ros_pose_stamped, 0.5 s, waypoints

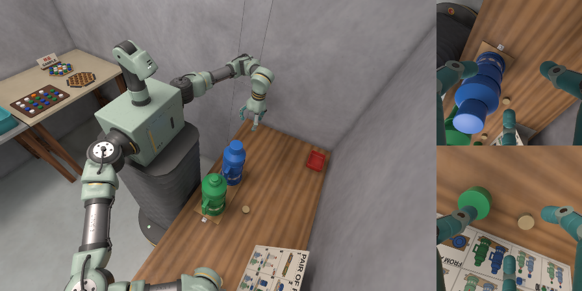R 505 -359 136, -1 0 -100, 8 100 0, 84, tips 0 -50 147, 43 25 147, -43 25 147. L 368 330 341, 0 0 -100, 51 86 0, 81, tips 0 49 146, 42 -25 146, -42 -24 146. Base. Camera 533 -390 1025, -27 57 -78, 88 48 4
right_pose: {position: {x: 0.5047, y: -0.3594, z: 0.1361}, orientation: {x: -0.041, y: -0.999, z: -0.002, w: 0.004}}
right_gripper: {position: 0.0835}
right_thumb: {thumb_x: 0.0000, thumb_y: -0.0500, thumb_z: 0.1468}
right_index: {index_x: 0.0429, index_y: 0.0251, index_z: 0.1466}
right_middle: {middle_x: -0.0427, middle_y: 0.0251, middle_z: 0.1465}
left_pose: {position: {x: 0.3680, y: 0.3303, z: 0.3415}, orientation: {x: -0.263, y: -0.965, z: -0.001, w: 0.002}}
left_gripper: {position: 0.0809}
left_thumb: {thumb_x: 0.0000, thumb_y: 0.0485, thumb_z: 0.1463}
left_index: {index_x: 0.0421, index_y: -0.0246, index_z: 0.1464}
left_middle: {middle_x: -0.0416, middle_y: -0.0240, middle_z: 0.1465}
base: {forward: 0.0000, left: 0.0000, turn_left: 0.000}

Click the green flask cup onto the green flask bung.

right_pose: {position: {x: 0.5365, y: -0.4220, z: 0.0779}, orientation: {x: -0.037, y: -0.999, z: 0.000, w: -0.001}}
right_gripper: {position: 0.0836}
right_thumb: {thumb_x: 0.0000, thumb_y: -0.0498, thumb_z: 0.1468}
right_index: {index_x: 0.0430, index_y: 0.0254, index_z: 0.1467}
right_middle: {middle_x: -0.0429, middle_y: 0.0255, middle_z: 0.1466}
left_pose: {position: {x: 0.3679, y: 0.3305, z: 0.3414}, orientation: {x: -0.263, y: -0.965, z: -0.001, w: 0.002}}
left_gripper: {position: 0.0816}
left_thumb: {thumb_x: 0.0000, thumb_y: 0.0479, thumb_z: 0.1461}
left_index: {index_x: 0.0430, index_y: -0.0245, index_z: 0.1468}
left_middle: {middle_x: -0.0425, middle_y: -0.0243, middle_z: 0.1463}
base: {forward: 0.0003, left: -0.0002, turn_left: 0.001}
